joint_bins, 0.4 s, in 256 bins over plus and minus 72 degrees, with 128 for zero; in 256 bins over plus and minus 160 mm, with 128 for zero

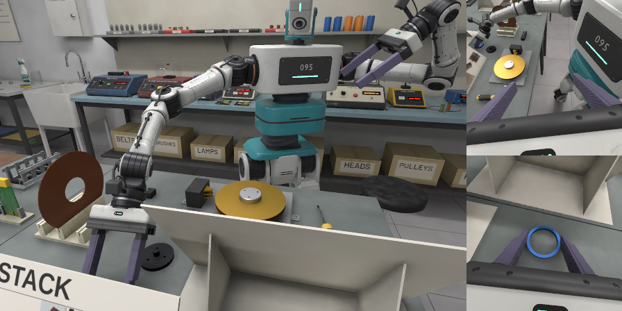R joints 64 59 -75 50 70 -33 -160, 658 -640 17, 65 -26 -71, -37 -93 0, 74. L joints 84 43 -47 107 -49 90 -26, 336 57 354, -27 -70 -66, -96 26 12, 128. Torso joints 385. Base. Camera 1046 -474 463, -89 20 -41, 22 97 -1

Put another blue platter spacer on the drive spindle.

132 133 128 140 123 118 135 119 128 128 128 128 128 128 128 255 128 128 128 128
